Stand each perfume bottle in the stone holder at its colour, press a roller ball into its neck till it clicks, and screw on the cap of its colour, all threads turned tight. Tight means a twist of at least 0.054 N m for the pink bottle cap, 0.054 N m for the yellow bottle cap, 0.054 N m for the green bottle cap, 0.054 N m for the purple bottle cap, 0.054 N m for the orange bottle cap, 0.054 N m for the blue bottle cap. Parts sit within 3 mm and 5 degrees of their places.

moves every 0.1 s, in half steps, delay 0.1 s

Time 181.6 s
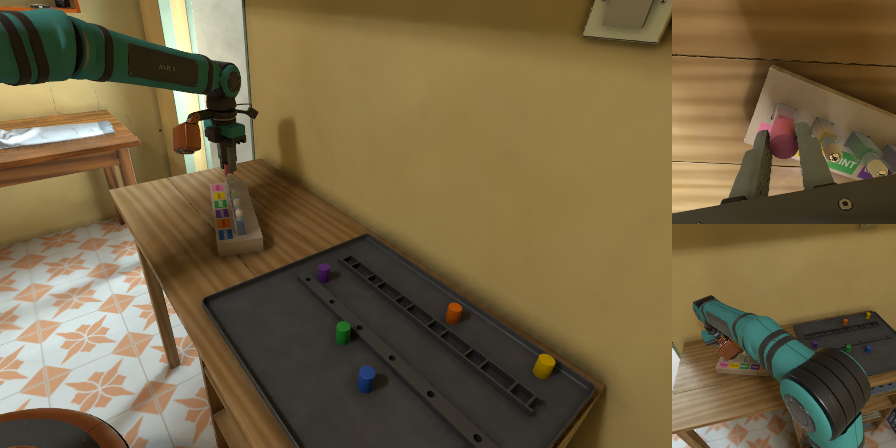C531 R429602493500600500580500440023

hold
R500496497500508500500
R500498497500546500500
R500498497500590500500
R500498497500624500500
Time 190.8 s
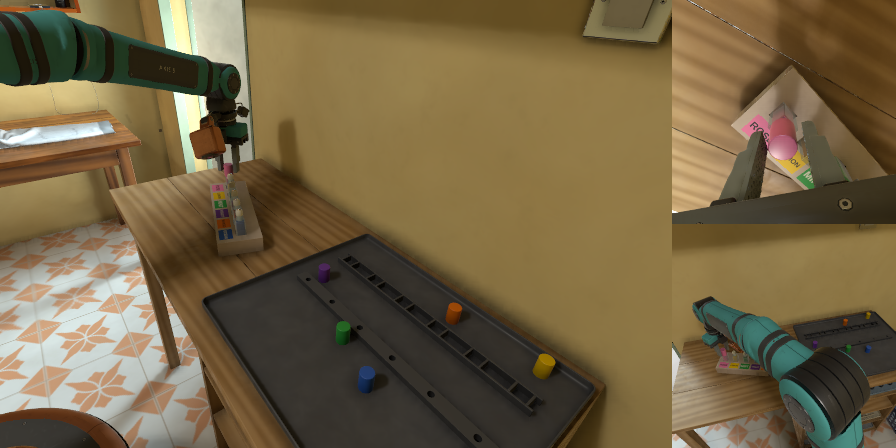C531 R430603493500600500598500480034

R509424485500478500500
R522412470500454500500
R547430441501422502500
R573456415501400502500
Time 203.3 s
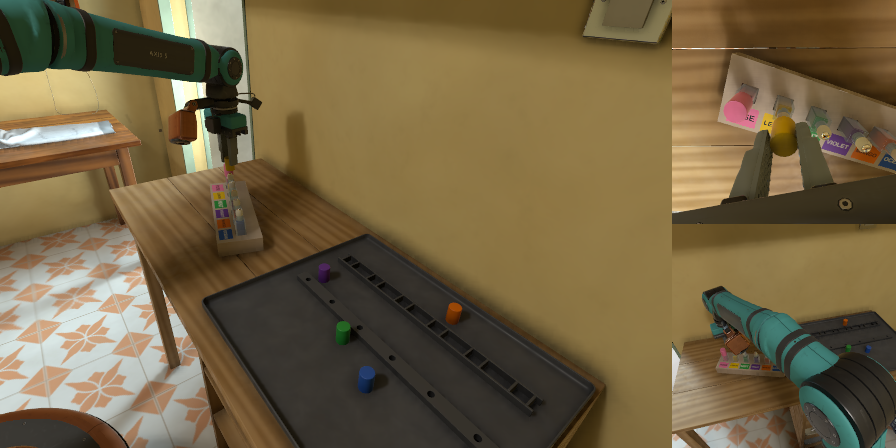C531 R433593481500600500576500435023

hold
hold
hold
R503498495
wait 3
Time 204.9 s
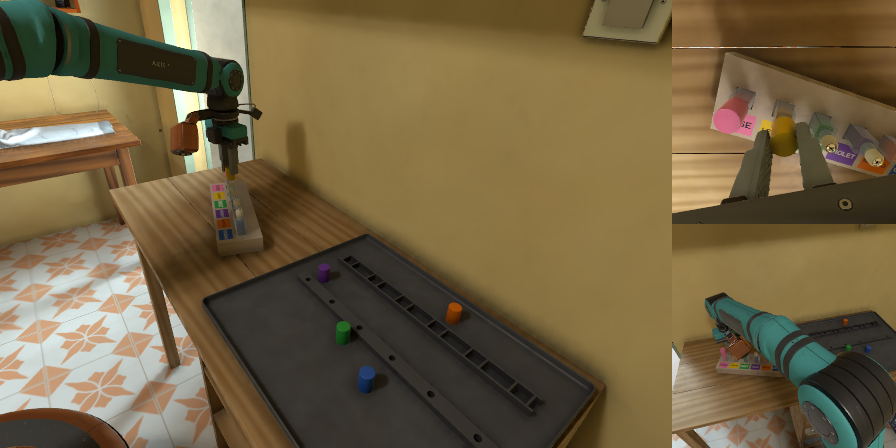C531 R434599481500600500576500435023

hold
hold
R500502497500544500500
R500502497500590500500
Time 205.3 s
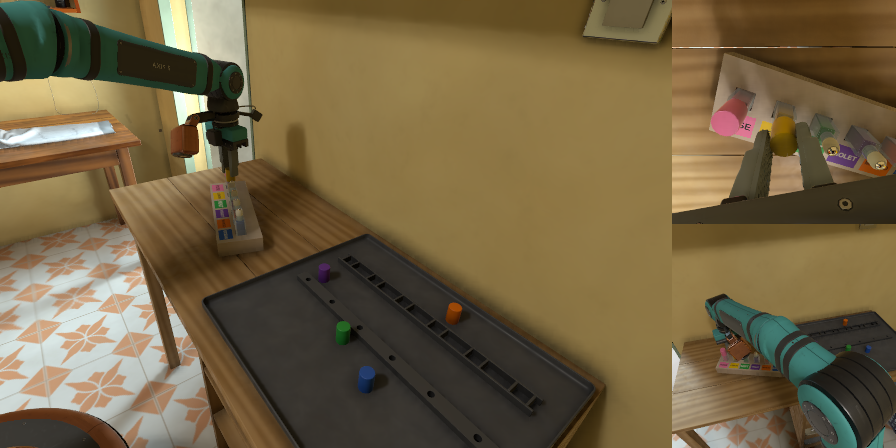C531 R433600481500600500576500435023

R500502497499628498500
R500502497500642500500
R500502497500646500500
R500502497502648499500
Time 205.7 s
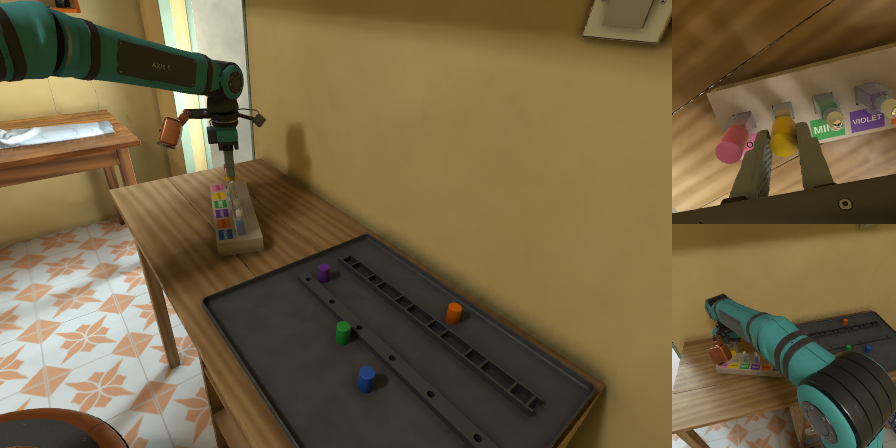C531 R433600481500600500520500402023

R500502497502648499500
R500502497502648499500
R500502497500646500500
R500502497500646500500
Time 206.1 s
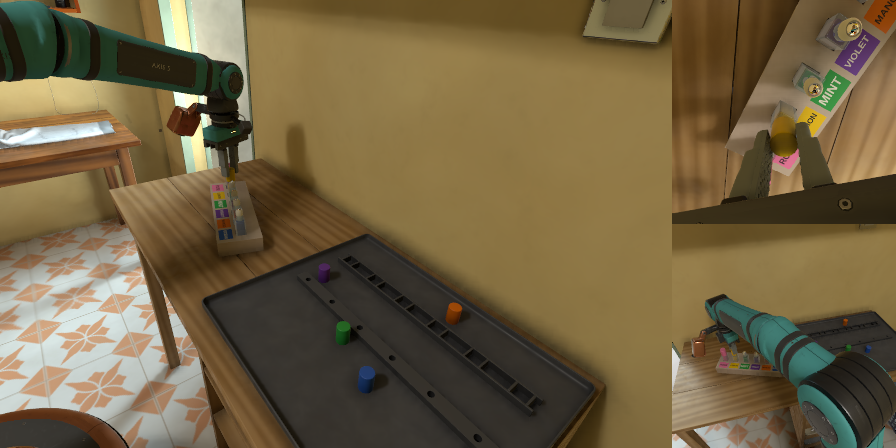C531 R433600481500600500442500419023

R500502497500648500500
R500502497502648499500
R500502497500648497500
R500502497500648497500
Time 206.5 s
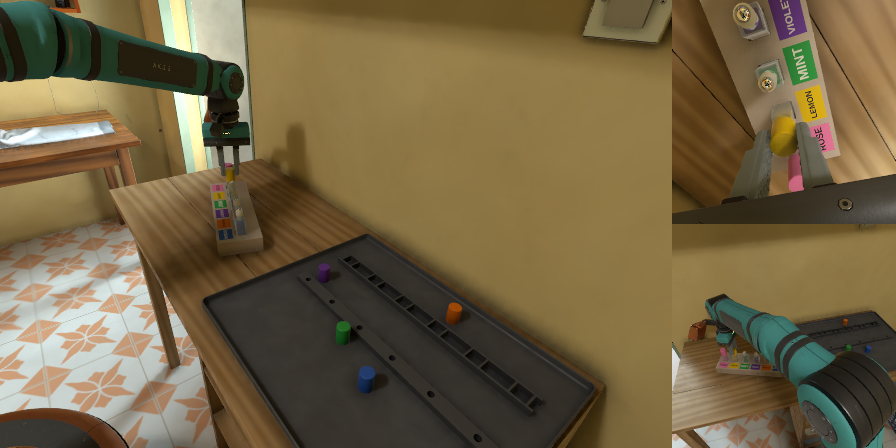C531 R433600481499600500401499486023

R500502497499648498500
R500502497500648500500
R500502497500648500500
R500502497499646498500
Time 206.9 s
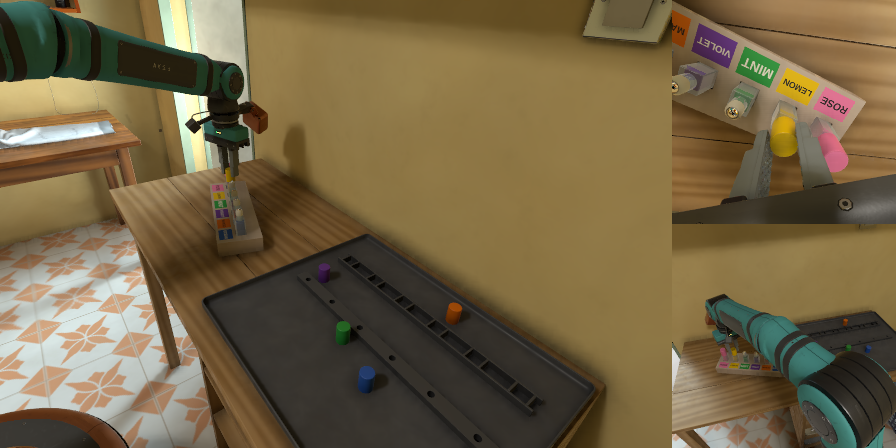C531 R433600481499600500422499563023

R500502497499646498500
R500502497499648498500
R500502497499648498500
R500500497499648498500
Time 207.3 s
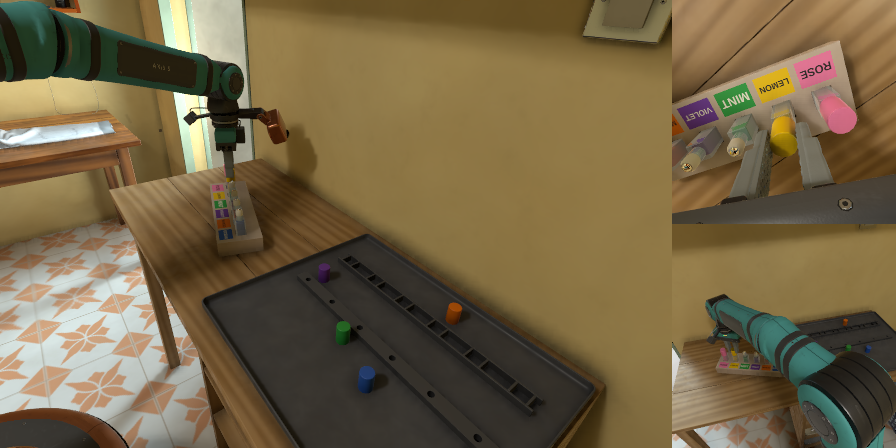C531 R433600481500600500492500600023

R500500497499648498500
R500500497500648500500
R500500497500648500500
R500500497500646500500
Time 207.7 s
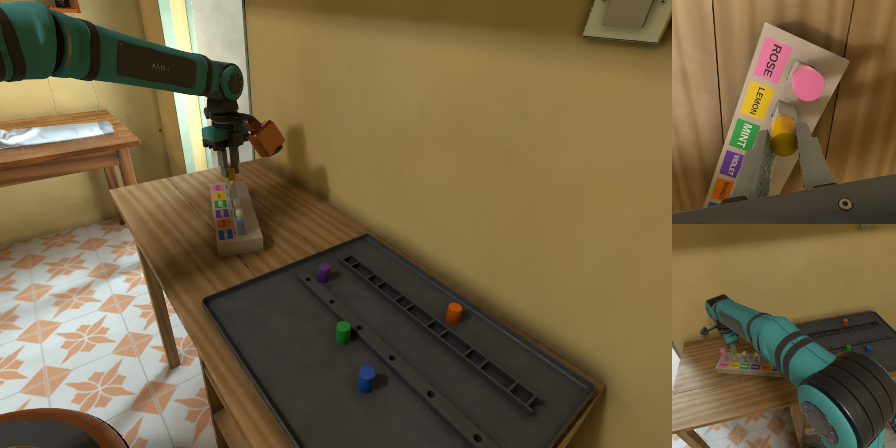C531 R433601481500600500567500574023

R500500497500642500500
R500500497500634500500
R500500497500612500500
R500500497500584500510
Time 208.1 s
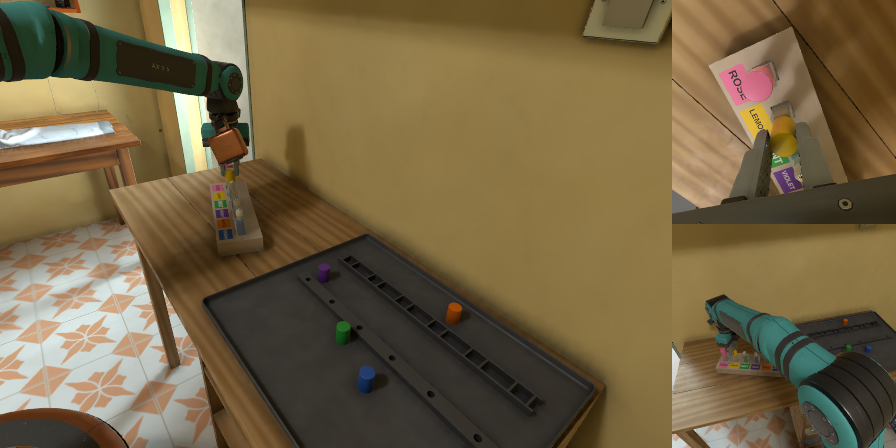C531 R433601481500600500600500506023

R500500497500554500507
hold
hold
hold
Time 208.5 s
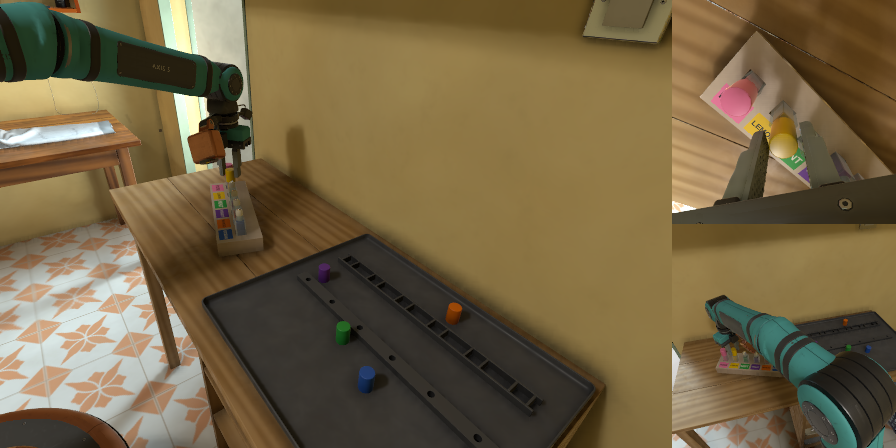C531 R433601481500600500597500475030

hold
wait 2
R500498497500454500500
R500498497500410500500
R500498497500372500500
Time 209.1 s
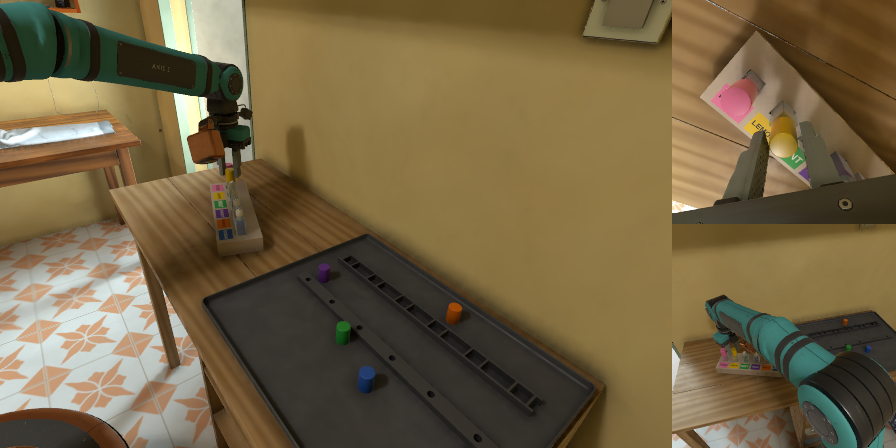C531 R433601481500600500598500479030

R500496497500360500500
R499496498500356500500
R499496498500354500500
R499498498500354500500
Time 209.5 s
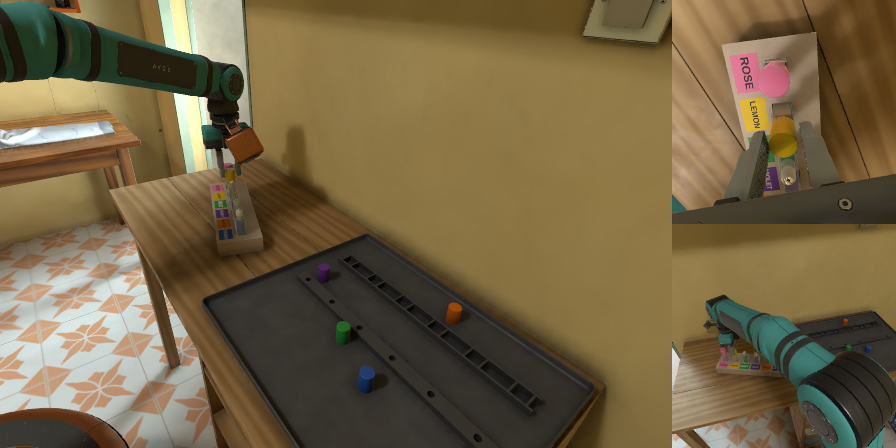C531 R434601481500600500587500550030

R500498497500352500500
R500498497500354500500
R500496497502354499500
R500496497503354500500
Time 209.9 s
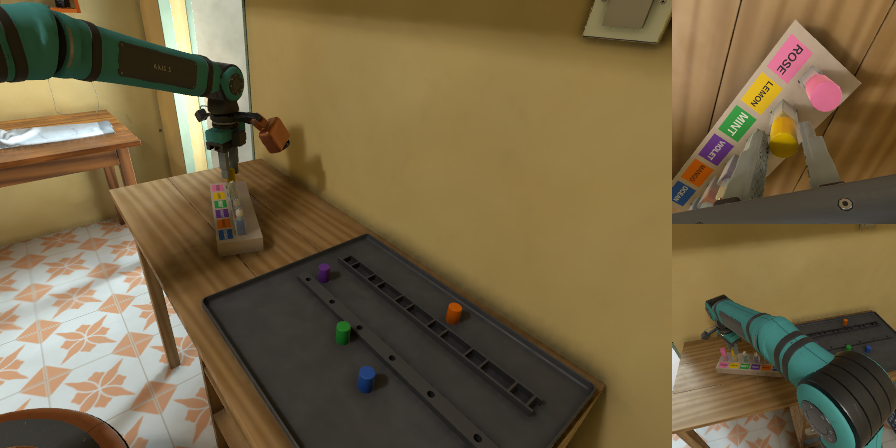C531 R433601481500600499523501597030

R500496497503354500500
R500496497500354500500
R500498497500354500500
R500498497500354500500
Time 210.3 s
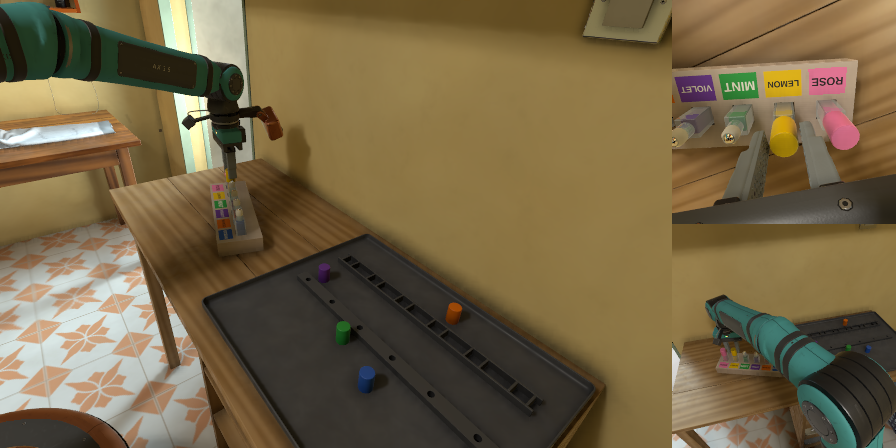C531 R434601481500600500445500583030

R500498497501354502500
R500496497501354502500
R500496497501354502500
R500496497500354500500
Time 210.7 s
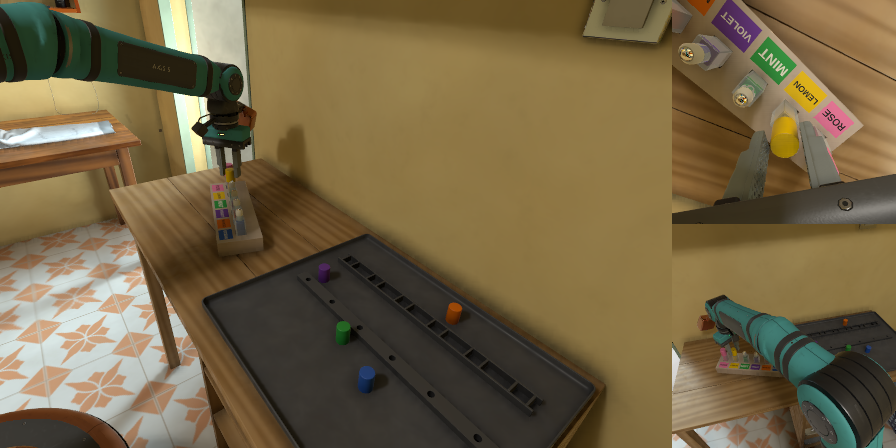C531 R434601481500600500401500517030

R499498498500354500500
R499498498500354500500
R499498498498354501500
R500496497498354501500
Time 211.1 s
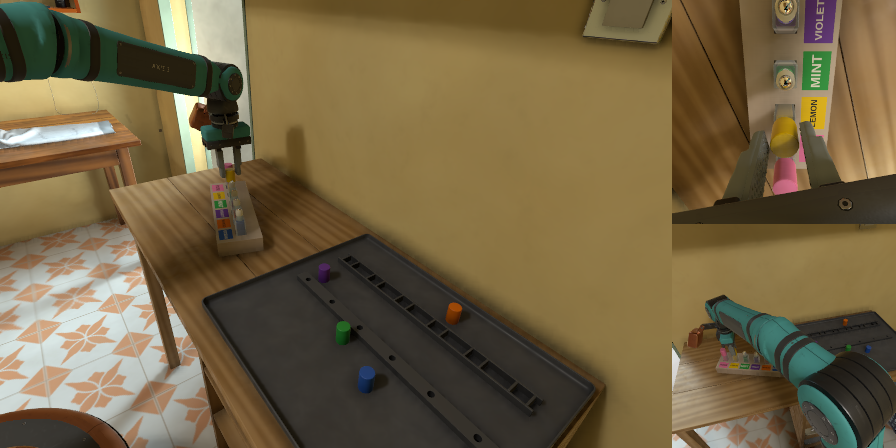C531 R433601481501600500420501440030

R500496497498354501500
R500498497500354500500
R500498497500354500500
R500498497500358500500
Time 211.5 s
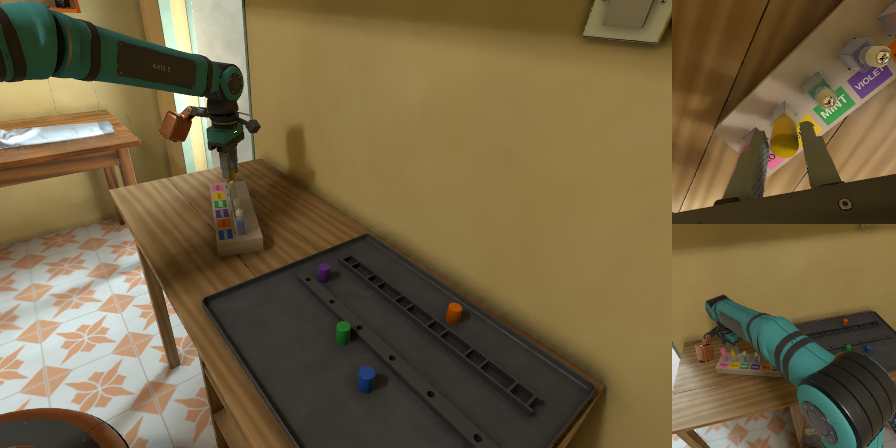C531 R434601481500600500489500401030

R500496497500368500500
R500496497500390500500
R499496498500418500490
R499498498500448500500
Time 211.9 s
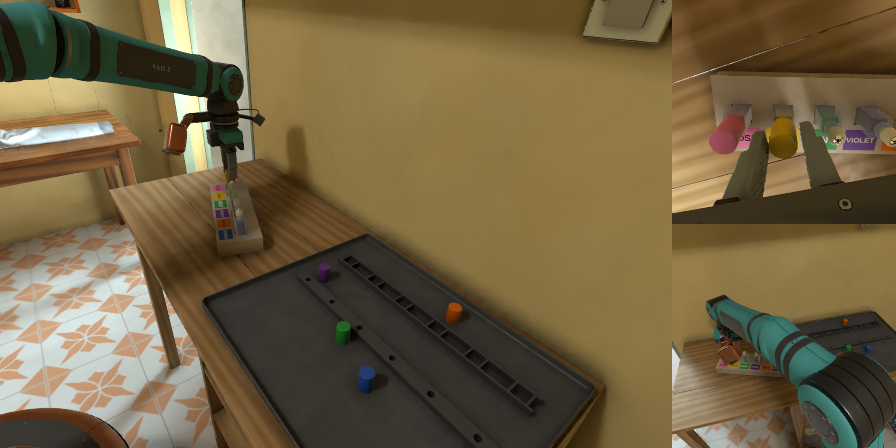C531 R434601481500600500559500419030

R499498498500472500500
R500498497500488500494
hold
hold
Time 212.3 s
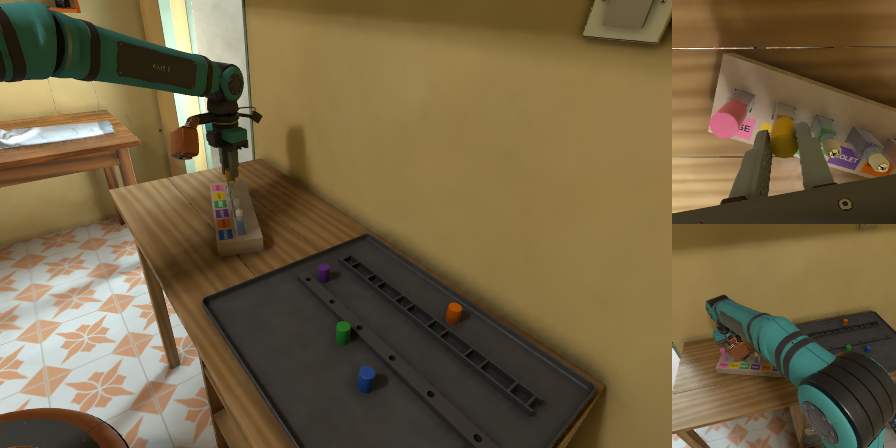C531 R433601481500600500576500436023

hold
R500498497500546500500
R500498497500592500500
R500498497500628500500
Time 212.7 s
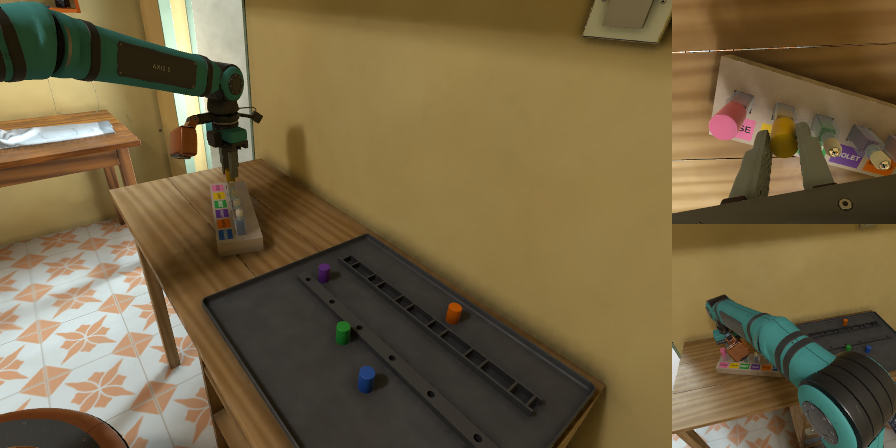C531 R434601481500600500569500428023

R499498498500640500500
R500498497500644500500
R500498497500646500500
R500498497502646499500
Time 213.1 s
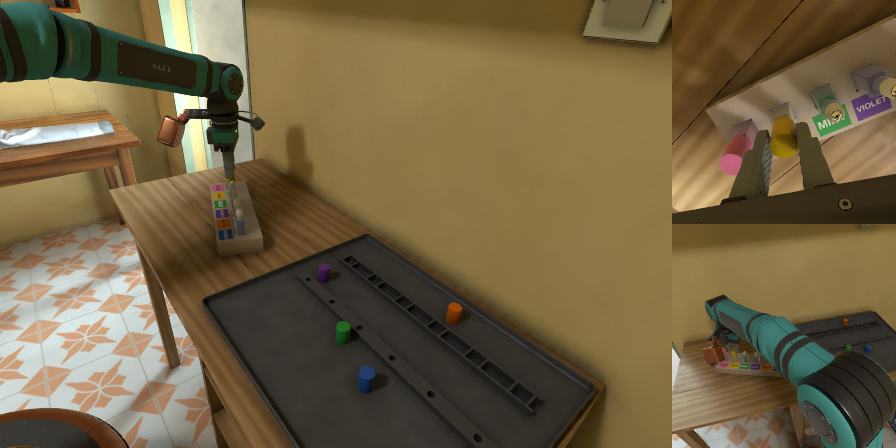C531 R433601481500600499499499400023

R500498497502646499500
R500498497502646499500
R500498497502646499500
R500498497502646499500
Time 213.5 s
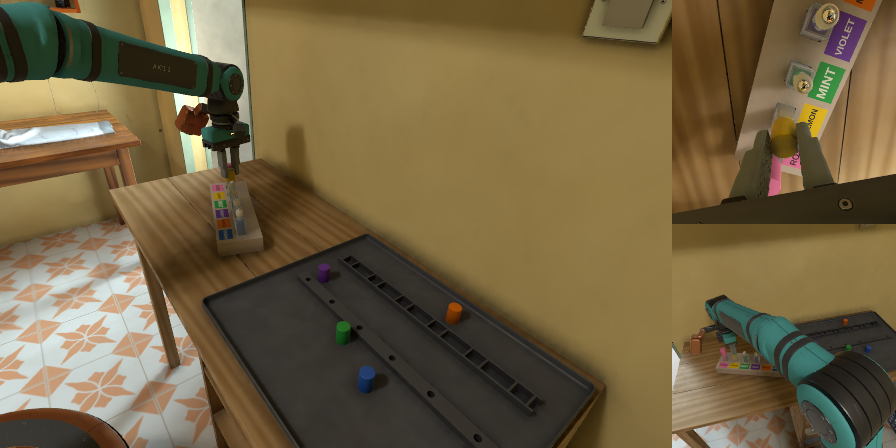C531 R433601481500600499427499432023

R500498497502646499500
R502498499502646499500
R502498499500646497500
R502498499500646497500
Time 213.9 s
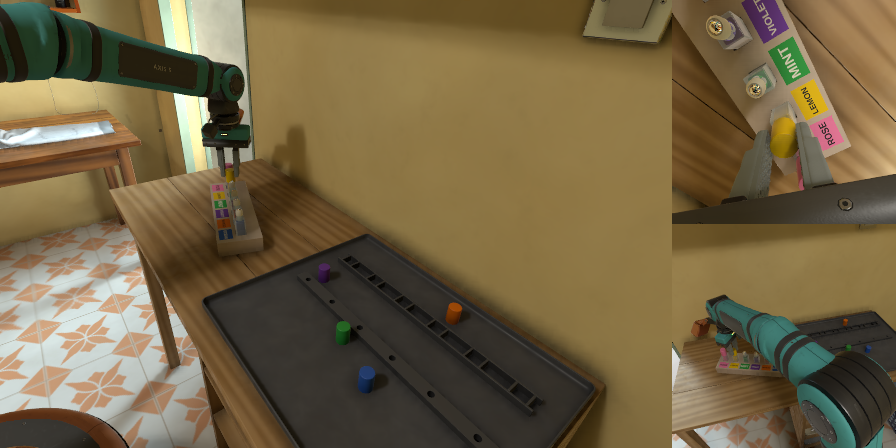C531 R433601481499600500400499507023

R500498497500646497500
R500498497500646497500
R500500497500646497500
R500500497499648498500
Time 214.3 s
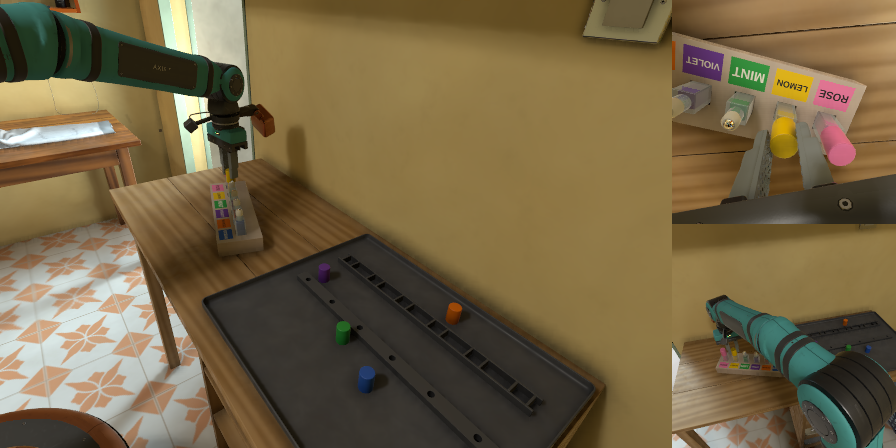C531 R433601481499600500436499577023

R500500497499648498500
R500500497499646498500
R500500497499646498500
R500500497499646498500
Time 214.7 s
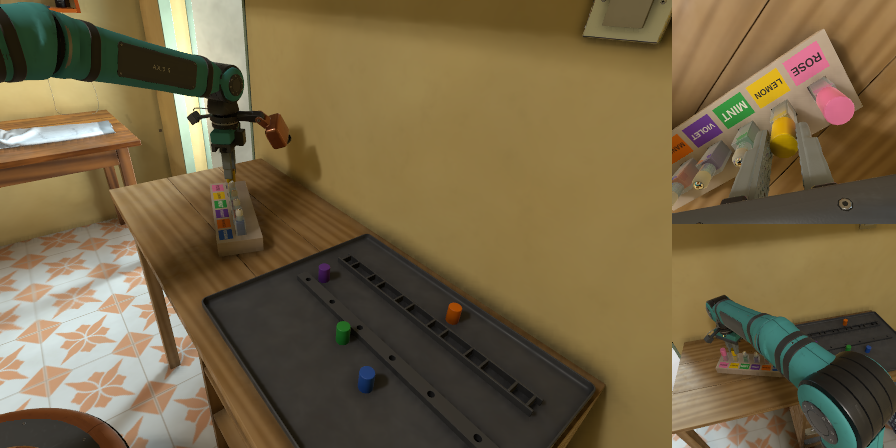C531 R433601481500600500513500599023

R500500497500646500500
R500500497500646500500
R500500497500646500500
R502500499500640500500
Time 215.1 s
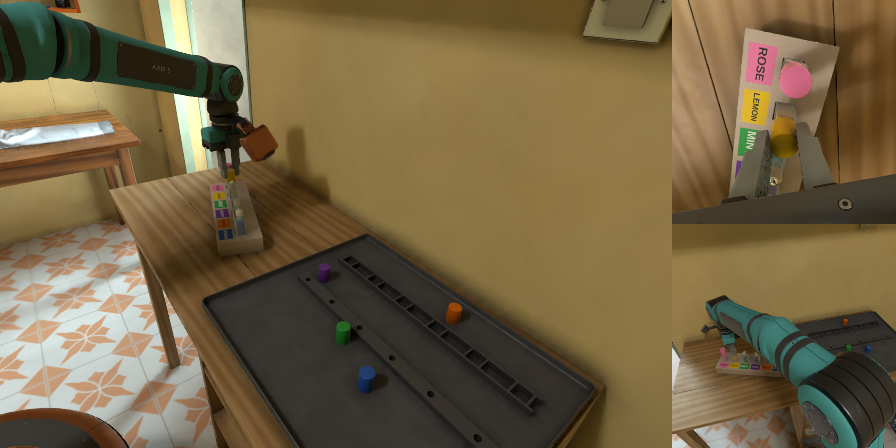C531 R433601481500600500581500558023

R502500499500632500500
R502500499500610500500
R500500497500584500510
R500498497500552500507
